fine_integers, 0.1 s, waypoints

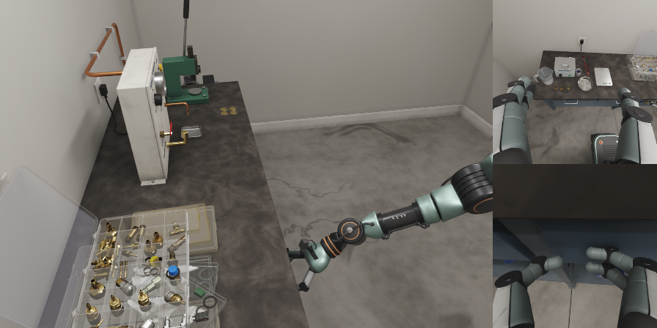R 607 -367 48, 81 9 -58, 10 -99 -1, 29, tips 0 -24 130, 12 23 130, -12 22 131. L 440 575 797, 76 -6 -65, -5 -100 4, 126, tips 0 75 145, 12 -74 147, -12 -74 147. Camera 774 251 921, -9 -80 -59, -99 13 -3
60678,-36731,4783,-27438,-1336,-14144,2944,0,-2398,12972,1151,2288,13013,-1152,2225,13099,43968,57476,79725,28049,-513,12880,12610,0,7515,14544,1152,-7409,14652,-1151,-7409,14652

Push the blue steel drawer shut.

60499,-36546,5105,-27402,-1468,-14176,3944,0,-3098,12972,1151,3088,13213,-1152,2925,13099,44148,57528,79656,28054,-508,12869,12610,0,7516,14543,1152,-7410,14652,-1151,-7410,14652
